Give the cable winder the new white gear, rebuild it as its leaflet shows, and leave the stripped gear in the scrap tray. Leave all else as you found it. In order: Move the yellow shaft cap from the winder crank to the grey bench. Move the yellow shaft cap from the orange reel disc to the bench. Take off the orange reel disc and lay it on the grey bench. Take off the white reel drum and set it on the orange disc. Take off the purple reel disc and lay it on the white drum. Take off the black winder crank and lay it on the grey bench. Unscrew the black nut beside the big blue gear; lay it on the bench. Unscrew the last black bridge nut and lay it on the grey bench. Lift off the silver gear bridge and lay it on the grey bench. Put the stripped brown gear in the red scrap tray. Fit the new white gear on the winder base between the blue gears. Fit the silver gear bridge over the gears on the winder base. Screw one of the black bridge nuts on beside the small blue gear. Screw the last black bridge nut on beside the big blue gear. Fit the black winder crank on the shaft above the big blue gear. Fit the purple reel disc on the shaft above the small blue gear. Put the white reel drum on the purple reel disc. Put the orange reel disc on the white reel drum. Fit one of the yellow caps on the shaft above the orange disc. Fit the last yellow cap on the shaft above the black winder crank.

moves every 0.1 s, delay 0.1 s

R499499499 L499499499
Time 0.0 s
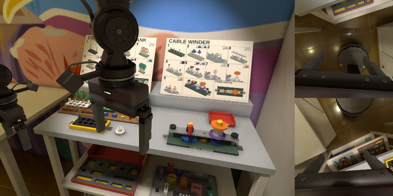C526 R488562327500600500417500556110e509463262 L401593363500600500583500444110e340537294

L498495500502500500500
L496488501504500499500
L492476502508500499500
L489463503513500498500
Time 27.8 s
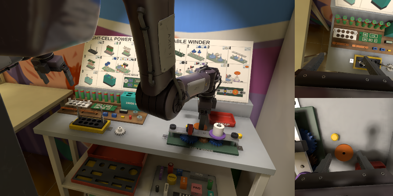C526 R560608416500600500523500597070e509543342 L406571433506594534598500483110e384541328

R503458485
R507461472
R511474458
R513487451
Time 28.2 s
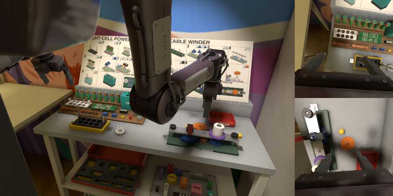C526 R561591410500600500523500597070e505544338 L405572433506594534598500483110e384541328

R513496455e484501487
R510503464
R506514477
R502521489
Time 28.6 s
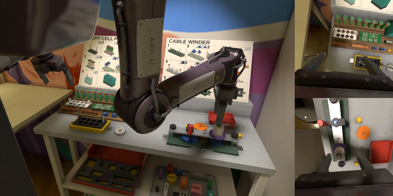C526 R566588391500600500523500597070e498544332 L405571433506594534598500483110e384541328

R501520495
R500516498
R499509499
R499504499
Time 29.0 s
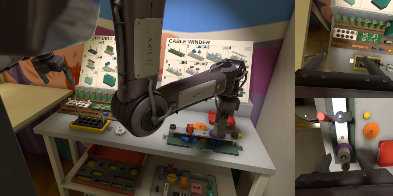C526 R567597388500600500523500597070e498544330 L406572433506594534598500483110e384541328

hold
hold
hold
R500499500500500500460
R500499499500500500460
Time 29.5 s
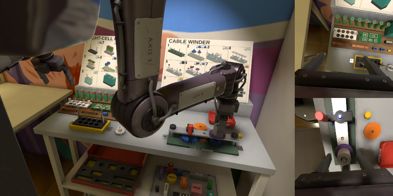C526 R567598388500600500523500597070e498544330 L406572433506594534598500483110e384541328

R499499499500500500460
hold
R499500499500500500460
R500500499500500500460
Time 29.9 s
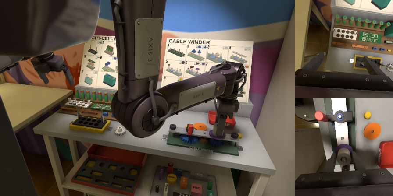C526 R567598388500600500523500597036e498544330 L406571433506594534598500483110e384541328

R500500499500500500490
R499500499500500500490
R499498499500500500490
R499495499
R500486500
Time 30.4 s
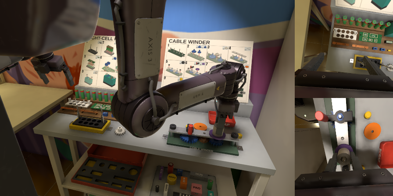C526 R567598388500600500523500597035e498544330 L406572433506594534598500483110e384541328

R500474500
R499468499
R499469499
R498477505
